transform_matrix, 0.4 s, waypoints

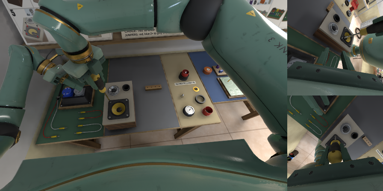R 388 146 274, 0 0 -100, 85 -53 0, 31. L 445 267 186, -25 -70 -67, -83 -20 52, 40. Base. Head -5 59. Camera 126 -5 597, 51 -4 -86, -9 -100 0
right matrix: 0.527 0.850 0.000 0.388 0.850 -0.527 0.000 0.146 0.000 0.000 -1.000 0.274; gripper: 0.031
left matrix: 0.496 -0.832 -0.249 0.445 -0.683 -0.197 -0.703 0.267 0.536 0.519 -0.666 0.186; gripper: 0.040
base: 0.000 0.000 0.000
head: -0.085 1.036

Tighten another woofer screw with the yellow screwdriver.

right matrix: 0.981 0.191 0.000 0.391 0.191 -0.981 -0.001 0.143 0.000 0.001 -1.000 0.273; gripper: 0.001
left matrix: 0.495 -0.833 -0.249 0.445 -0.684 -0.196 -0.703 0.267 0.537 0.518 -0.666 0.186
